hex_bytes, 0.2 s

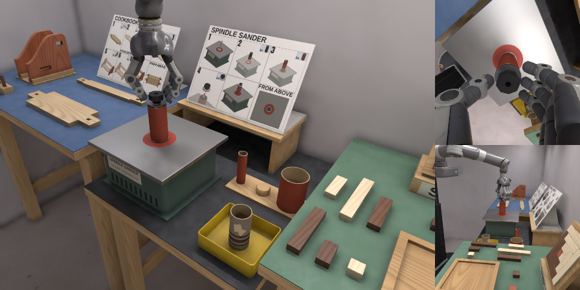R -168 361 859, 0 100 0, 96 0 29, 48, tips 0 -37 176, 30 34 178, 0 35 178, -30 34 178. Camera 1399, 1 53 85, 100 -3 0

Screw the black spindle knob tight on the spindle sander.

7F78028078018062FCAF6800800800800800800800800800800800800
